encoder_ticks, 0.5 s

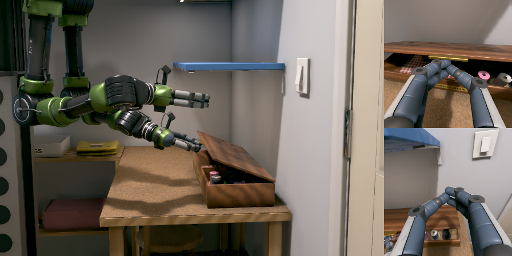R joints 39 -19 125 81 -81 23, 501 -310 299, 99 -1 -14, -1 -100 0, 0, tips 0 -5 144, 12 3 147, -12 4 146. L joints -53 -6 95 -47 -28 147, 501 -77 129, 93 18 -33, 14 -98 -14, 0, tips 0 5 144, 12 -3 147, -12 -3 146. Torso joints 677. Base. Camera 353 -1629 410, 9 99 -14, 100 -9 -1
2487,1834,3471,2967,1128,2307,0,0,-5,144,12,3,147,-12,4,146,1447,1975,3124,1515,1734,3726,0,0,5,144,12,-3,147,-12,-3,146,677,0,0,2048

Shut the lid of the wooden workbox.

2487,1834,3471,2968,1128,2307,0,0,-4,144,12,2,146,-12,3,146,1442,1970,3096,1524,1745,3731,0,0,5,143,12,-3,146,-12,-3,146,677,0,0,2048
